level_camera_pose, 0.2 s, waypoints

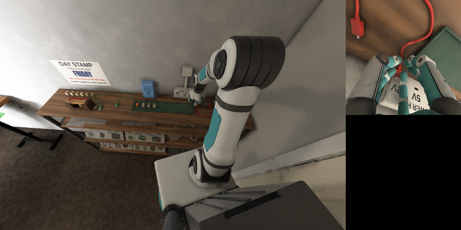R 169 653 580, 5 97 23, -91 -5 42, 23, tips 0 -19 146, 12 -3 144, 11 15 147, -13 18 148, -27 -4 149. Base. Camera 683, 0 82 57, 100 0 0
R542663395505597523409495542023t500500500i500500500m500500500r500500500l500500500 B500500500

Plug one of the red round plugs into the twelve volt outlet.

R547663392505598517409497541025i504498502r488475491l517522487
